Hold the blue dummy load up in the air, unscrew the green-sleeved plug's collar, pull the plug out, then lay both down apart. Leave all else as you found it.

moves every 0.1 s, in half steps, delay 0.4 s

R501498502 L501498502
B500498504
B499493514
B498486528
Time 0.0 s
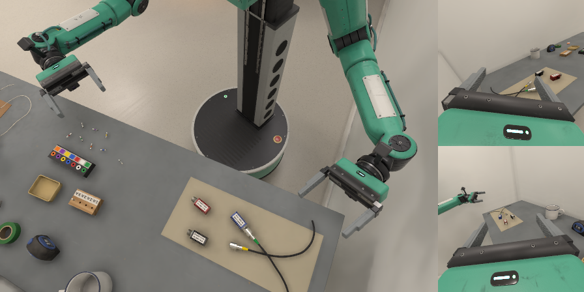C566 R406634343561507421421500438110e416651465 L546642272419507441448540576110e588644397

B497479541
B496473553
B496467563
B496464568
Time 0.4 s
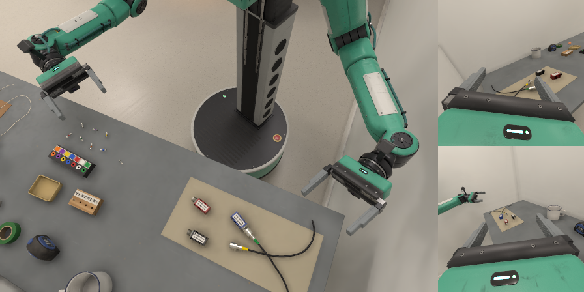C566 R407634341564507423423500436110e415651464 L549643274421507439446539575110e588644399

B496462574
B496461576
B496462575
B496464570
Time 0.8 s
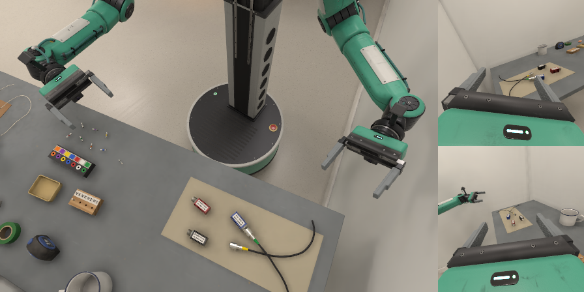C566 R415634335575507435434500424110e403651458 L566642292432507427435539565110e584644419

B496468563
B496473553
B497479542
B498485530
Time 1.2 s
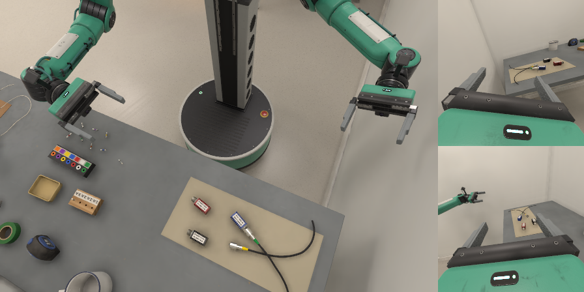C566 R427634328588507453453500412110e389651446 L584642320450507414422539548110e573644448

B499492516
hold
hold
hold
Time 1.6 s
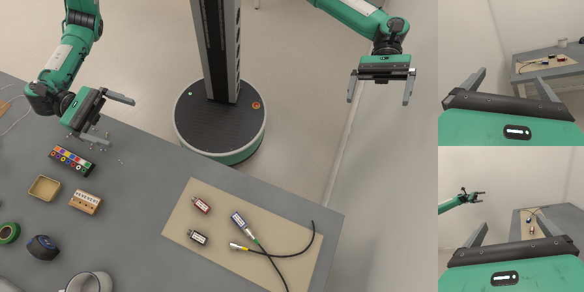C566 R435634326594507467466500406110e380651435 L592642340463507407416540536110e562644467

hold
hold
R499500503
R499508503e500510500 L499508503e500510500
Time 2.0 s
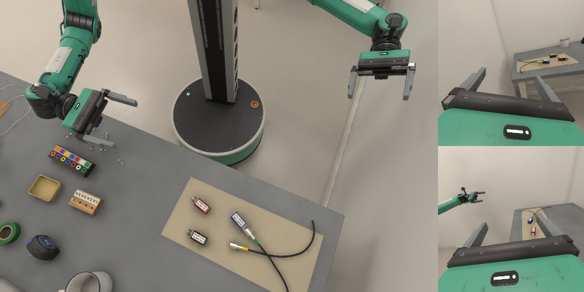C566 R437634325595507468468500405110e378651433 L593643342465507407415539535110e559644470

R501524502e500526500 L501526502e500526500
R501540502e500540500 L501540502e499540498
R499550503e503544501 L498548501e498544497
R499548503e503544501 L498548501e497544499
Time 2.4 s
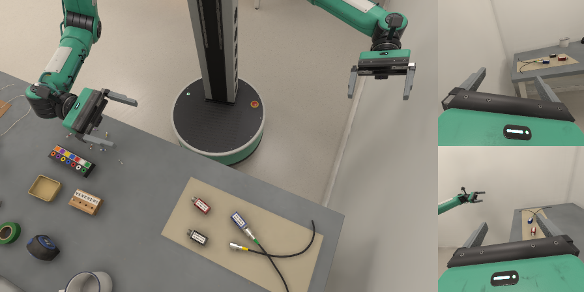C566 R436634325595507468468500405110e378651433 L593642342465507407415540535110e559644470

R499542503e500542500 L499542503e499542498
R499540503e499542498 L501542502e500542500
R499542503e499542498 L501542502e500542500
R500536500e499542498 L499536503e503542501
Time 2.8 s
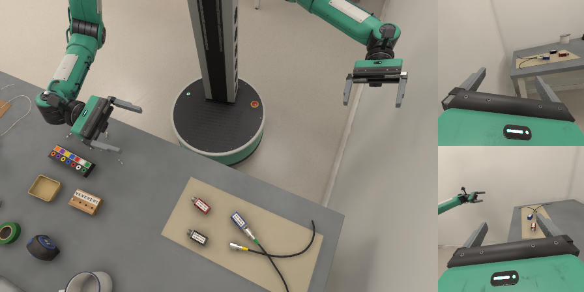C566 R436644325595507468468501405110e379658433 L593652342465507407415539535110e559651470

R500524500e497538495 L499524503e504538503
R499508503
hold
hold
